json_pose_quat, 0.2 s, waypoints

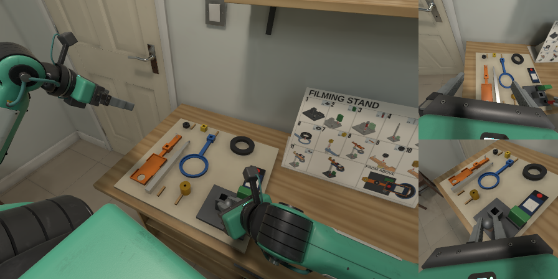R 370 162 126, 32 65 -69, 90 -44 0, 22. L 375 536 309, 74 -5 -67, -6 -100 1, 110. Base. Head 34 42. Camera 122 49 600, 61 42 -68, 56 -83 0
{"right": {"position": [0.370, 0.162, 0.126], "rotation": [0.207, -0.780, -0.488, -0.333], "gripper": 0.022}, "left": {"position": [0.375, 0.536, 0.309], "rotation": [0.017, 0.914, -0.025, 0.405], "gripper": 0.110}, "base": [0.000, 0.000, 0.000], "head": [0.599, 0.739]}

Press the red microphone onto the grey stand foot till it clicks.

{"right": {"position": [0.376, 0.138, 0.120], "rotation": [0.193, -0.794, -0.466, -0.339], "gripper": 0.000}}
